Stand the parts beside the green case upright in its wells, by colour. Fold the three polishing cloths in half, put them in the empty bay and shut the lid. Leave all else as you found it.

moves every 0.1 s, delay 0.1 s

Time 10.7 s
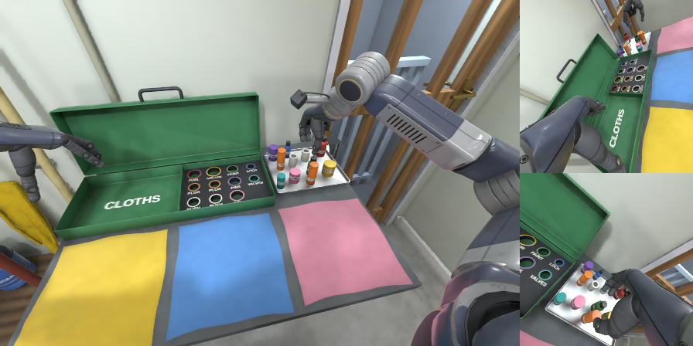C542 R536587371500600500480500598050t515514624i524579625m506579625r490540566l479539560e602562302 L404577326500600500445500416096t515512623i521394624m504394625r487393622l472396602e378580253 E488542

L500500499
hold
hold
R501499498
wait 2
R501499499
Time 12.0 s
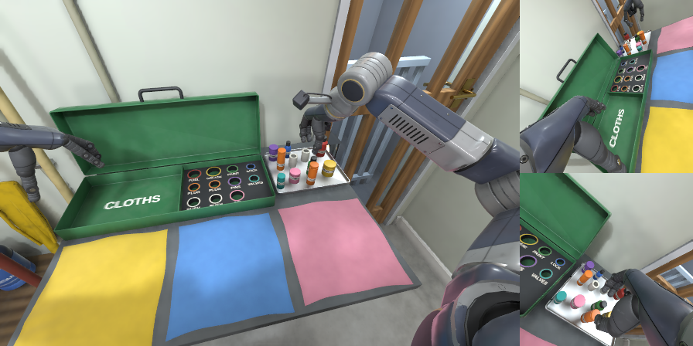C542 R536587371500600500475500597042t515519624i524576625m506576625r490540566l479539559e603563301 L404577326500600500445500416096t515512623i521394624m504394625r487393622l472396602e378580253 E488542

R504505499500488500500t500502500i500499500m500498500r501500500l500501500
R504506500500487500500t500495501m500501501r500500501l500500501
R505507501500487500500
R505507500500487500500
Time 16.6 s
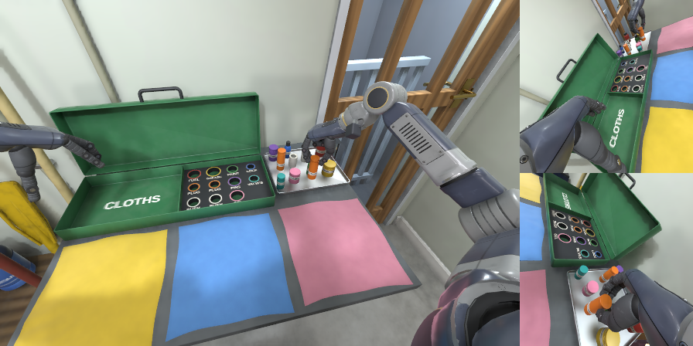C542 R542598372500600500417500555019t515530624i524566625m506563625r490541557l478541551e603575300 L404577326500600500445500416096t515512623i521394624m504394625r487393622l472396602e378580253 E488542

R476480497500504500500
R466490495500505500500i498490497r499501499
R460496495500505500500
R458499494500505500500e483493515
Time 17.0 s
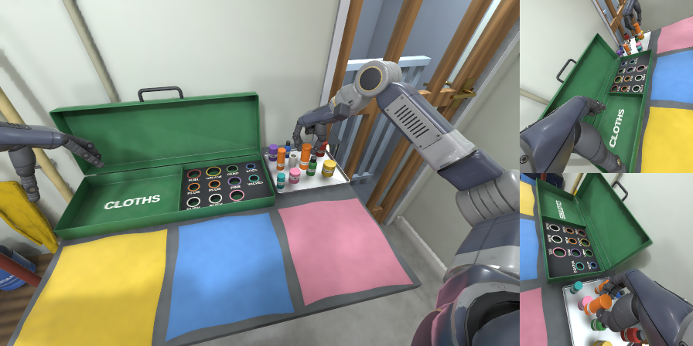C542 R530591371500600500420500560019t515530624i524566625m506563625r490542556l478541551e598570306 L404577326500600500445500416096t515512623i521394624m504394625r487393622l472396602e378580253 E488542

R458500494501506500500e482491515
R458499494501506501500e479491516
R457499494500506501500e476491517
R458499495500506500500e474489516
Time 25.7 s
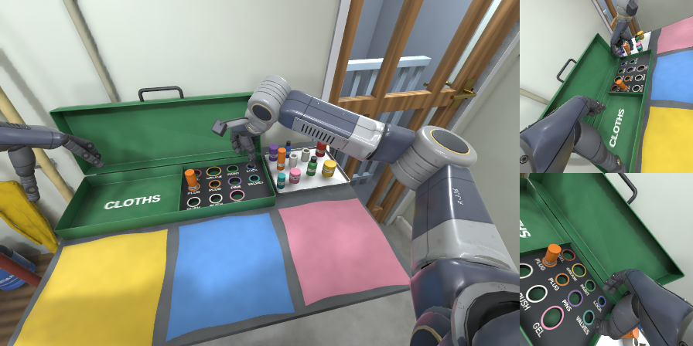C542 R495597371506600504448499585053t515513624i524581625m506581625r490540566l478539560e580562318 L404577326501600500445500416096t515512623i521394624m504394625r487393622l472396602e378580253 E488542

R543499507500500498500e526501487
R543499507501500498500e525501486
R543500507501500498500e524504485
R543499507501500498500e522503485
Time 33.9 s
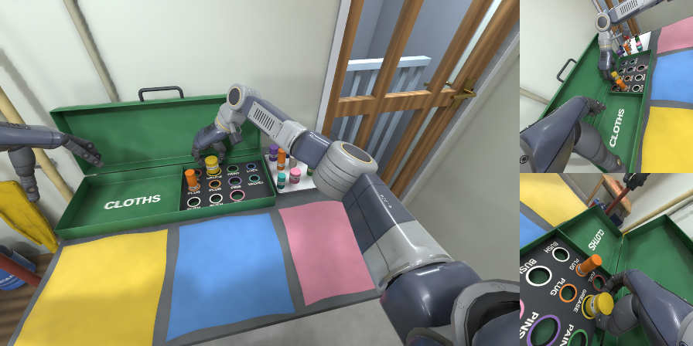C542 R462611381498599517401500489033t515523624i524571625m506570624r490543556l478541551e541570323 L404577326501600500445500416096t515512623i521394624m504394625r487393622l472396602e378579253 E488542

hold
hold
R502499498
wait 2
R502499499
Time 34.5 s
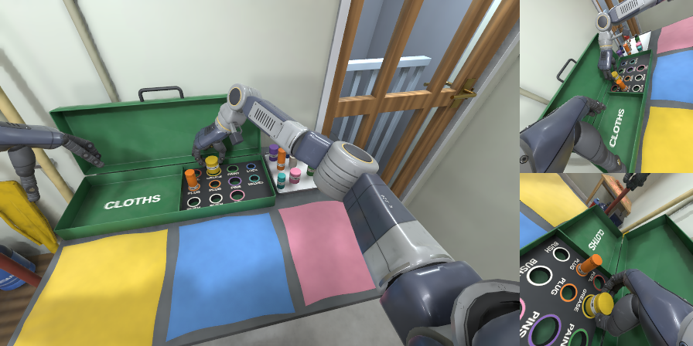C542 R463611381498599517401500489033t515523624i524571625m506570624r490543556l478541551e542571323 L404577326501600500445500416096t515512623i521394624m504394625r487393622l472396602e378579253 E488542

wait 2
R501499498499500500500
R502500498497500500500
R502501498
R501503499
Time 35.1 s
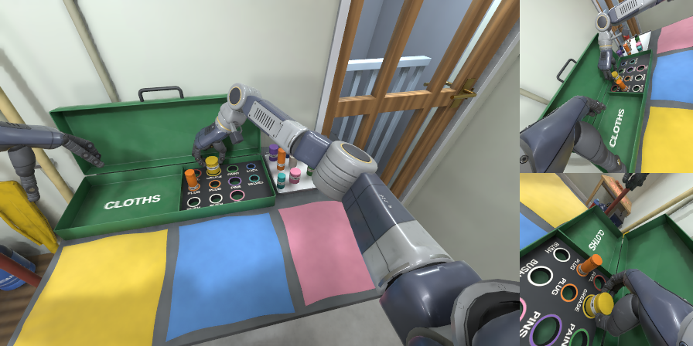C542 R463611381498599514401500489033t515523624i524571625m506570624r490543556l478541551e540570323 L404577326501600500445500416096t515512623i521394624m504394625r487393622l472396602e378579253 E488542

R501504499
R501505499
R502505499
R502504498t500516497m501493498
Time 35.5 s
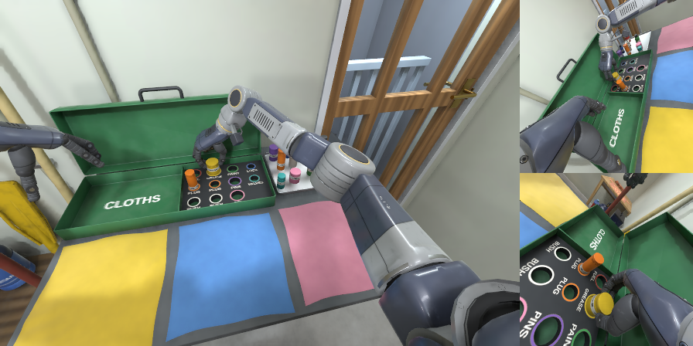C542 R463613381498599514401500489033t515523624i524571625m506570624r490543556l478541551e540572323 L404577326501600500445500416096t515512623i521394624m504394625r487393622l472396602e378579253 E488542

R501504498
R501504499
R501503499
hold
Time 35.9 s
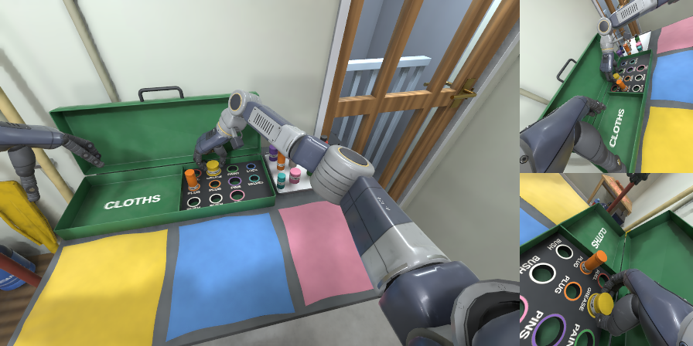C542 R463616381498599514401500489033t514522624i524571625m507570625r490543556l478541551e540573323 L404577326501600500445500416096t515512623i521394624m504394625r487393622l472396602e378579253 E488542

R502501498
R502501498
R502501499
hold
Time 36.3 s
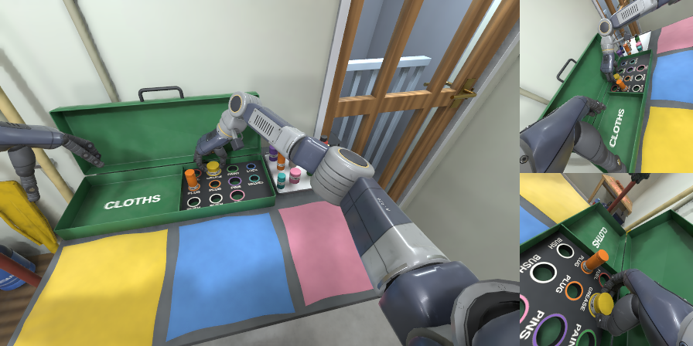C542 R463616381498599514401500489033t514522624i524571625m507570625r490543556l478541551e540573323 L404577326501600500445500416096t515512623i521394624m504394625r487393622l472396602e378579253 E488542

hold
Rt501508498i499495499m500496499
Rt501500500i500500501m500499500
Rt500499500i500502500m500502500
Rt500498500i500503500m500503500
Rt500497500i500504499m500504500
Rt500495500i500504500m500505500r500499502l500499501
Rr500496504l501498505
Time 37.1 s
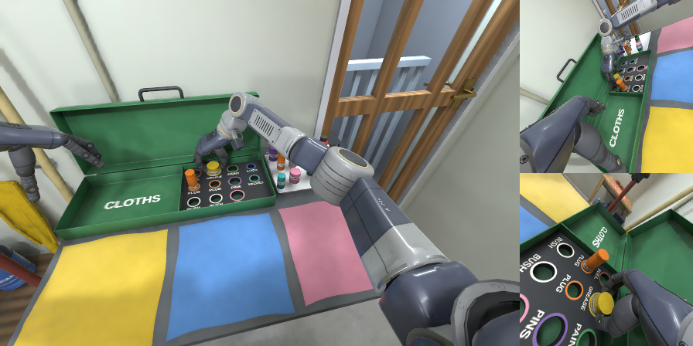C542 R463617381498599514401500489041t514519624i524575625m507574625r490543556l478541551e540573323 L404577326501600500445500416096t515512623i521394624m504394625r487393622l472396602e378579253 E488542

Rt500498500r500499505l500499504
Rt501500500r500499503l500499503
Rr499501504l500499504
Rl501499504
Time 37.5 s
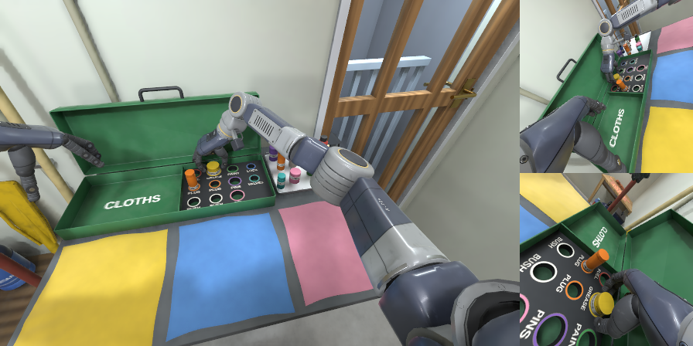C542 R463617381498599514401500489046t515516624i524577625m507577625r490541561l478540555e540573323 L404577326501600500445500416096t515512623i521394624m504394625r487393622l472396602e378579253 E488542

Rr500501503
Rr500500502l501500502
R501497499t500505500i500495500m500496500r500499503
R501494499
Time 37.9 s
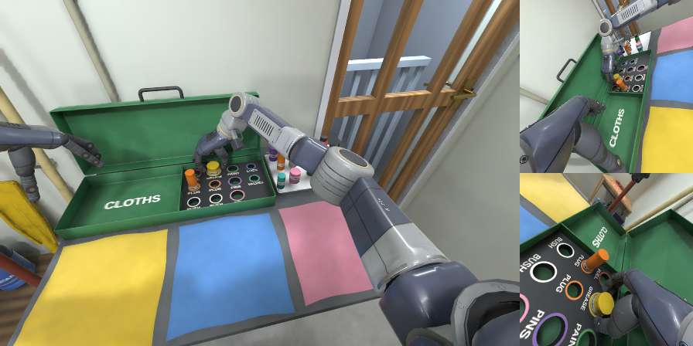C542 R463616381498599514401500489046t515517624i524577625m507577625r490541564l479539559e540573323 L404577326501600500445500416096t515512623i521394624m504394625r487393622l472396602e378579253 E488542

R501487498t500501500i500499500m500499500r500499501
R501479498t500505499i499498500m499498500l500500499
R503471498t500510498i499495499m499496499r500500497l500500498
R504466498500501501500t501515497i499492498m500493498l501500497
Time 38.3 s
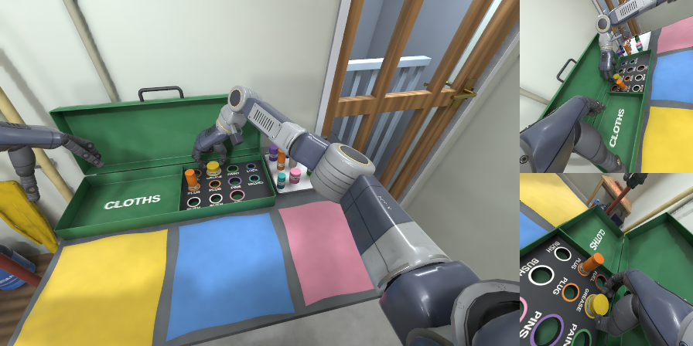C542 R463610381498599514401500489036t515522624i524573625m506574625r490540566l479539559e540569323 L404577326501600500445500416096t515512623i521394624m504394625r487393622l472396602e378579253 E488542

R512469499500504501500t500497501i500501500m500500501r500500501l500500501
R525480500499508500500r500500502e525491503
R535490500498510500500
R541496499498512501500m500501500
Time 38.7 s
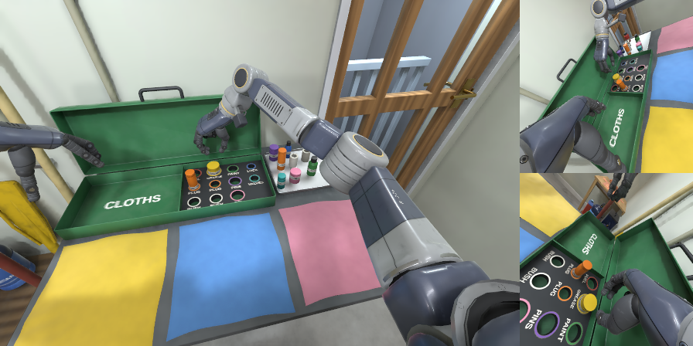C542 R470598381499599514400499497034t515523624i523572625m506572625r490540566l479539560e551566324 L404577326501600500445500416096t515512623i521394624m504394625r487393622l472396602e378579253 E488542

R544498499498514501500
R544499500498514501500
R543499500498513501500e537503492
R543500499498513501500e536502490
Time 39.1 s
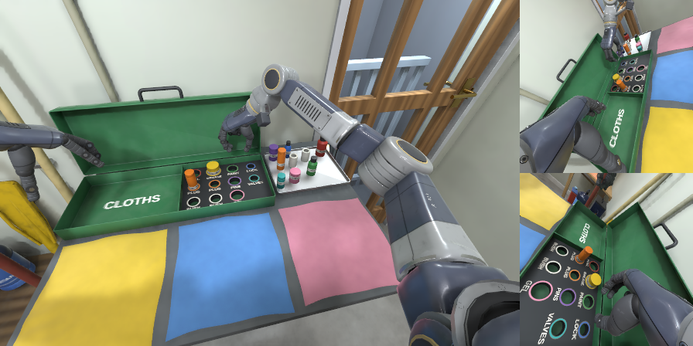C542 R489598381500599511402498518036t515521625i523572625m506572625r490540566l478539560e570569321 L404576326501600500445500416096t515512623i521394624m504394625r487393622l472396602e378579253 E488542

R543500501498514501500e533501489
R542500505498514500500e527501489
R540499510498513500500
R539499516498513501500
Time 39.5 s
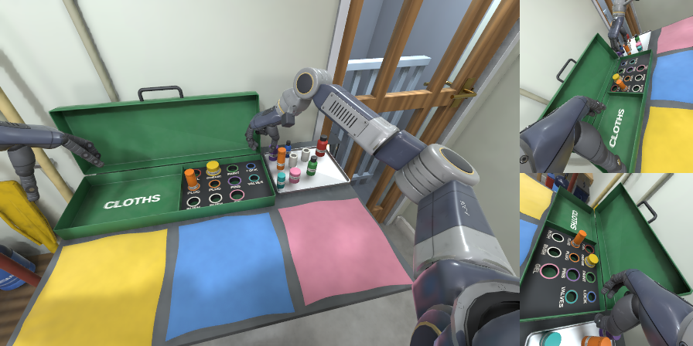C542 R508598383501600509408498539036t515521625i523572625m506572625r490540566l478539560e583569316 L404576326500600500445500416096t515512623i521394624m504394625r487393622l472396602e378579253 E488542

R538499519498513501500
R538499520499514500500
R538499520499514500500e507495496
R538499520499513501500e506493497
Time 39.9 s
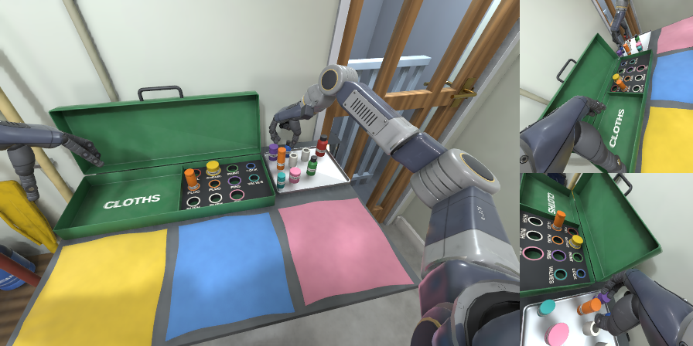C542 R524598392501600506418498557036t515521625i523572625m506572625r490540566l478539560e587569314 L404576326500600500445500416096t515512623i521394624m504394625r487393622l472396602e378579253 E488542

R537499519499513501500
R538500519498513500500
R538499520498513500500
R537499520499513500500
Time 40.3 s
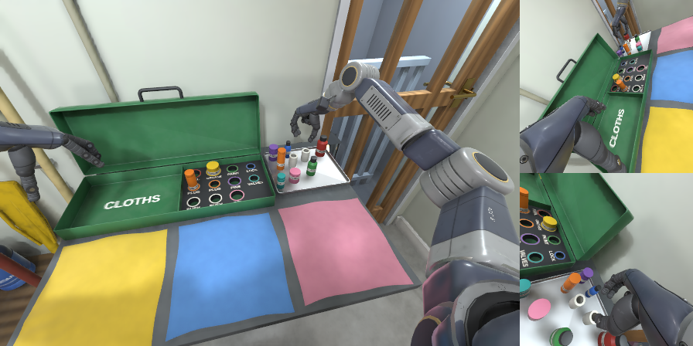C542 R541598401501600502431499573036t515521625i523572625m506572625r490540566l478539560e588567313 L404577326500600500445500416096t515512623i521394624m504394625r487393622l472396602e378579253 E488542

R535501518499513500500
R533504516499512500500
R524510512500509500500e496498502
R511517506
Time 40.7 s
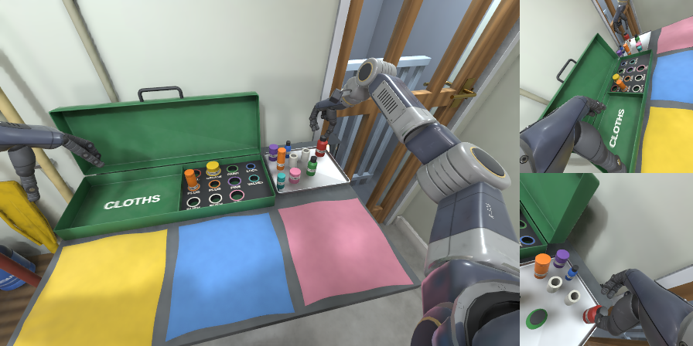C542 R555599408501600500445500583036t515521625i523572625m506572625r490540566l478539560e587565314 L404577326500600500445500416096t515512623i521394624m504394625r487393622l472396602e378579253 E488542

R504519501500501500500
R501514499
R500507498
hold
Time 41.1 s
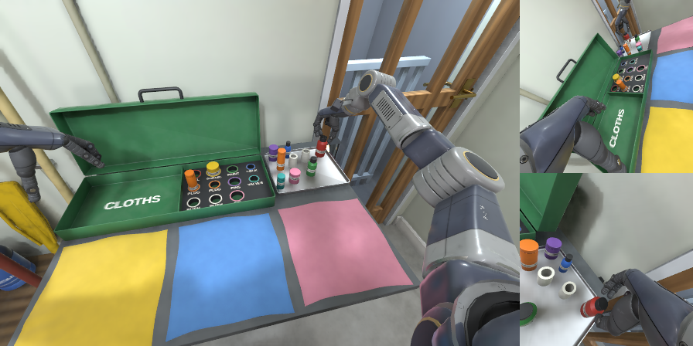C542 R558607410500600500448500585036t515521625i523572625m506572625r490540566l478539560e587569314 L404577326500600500445500416096t515512623i521394624m504394625r487393622l472396602e378580253 E488542

hold
R499499499
hold
Rt500506500i500496500m500495500
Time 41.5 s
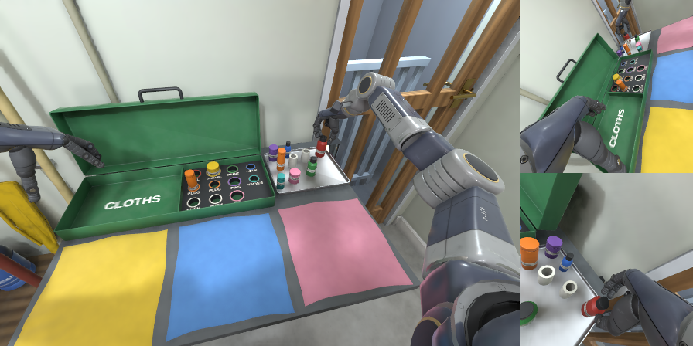C542 R558607410501600500448500585036t515521625i523572625m506572625r490540566l478539560e587569314 L404577326500600500445500416096t515512623i521394624m504394625r487393622l472396602e378580253 E488542

R499499499
R498499499t500506500i500496500m500495500
Rt500505500i500496500m500495500
Rt500505500i500496500m500495500
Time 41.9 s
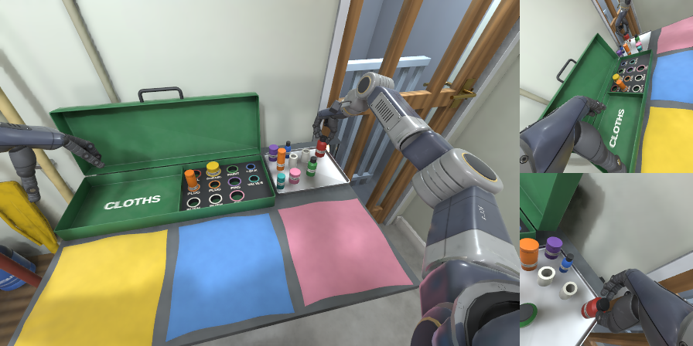C542 R558607410501600500448500585025t515527625i523568625m506567625r490540566l478539560e586569314 L404577326500600500445500416096t515512623i521394624m504394625r487393622l472396602e378580253 E488542

Rt500505500i500495500m500495500
Rt500502500i500495500m500495500
Rt500500499i500495500m501500500
Rt500508498i500498500m500498499l500500499
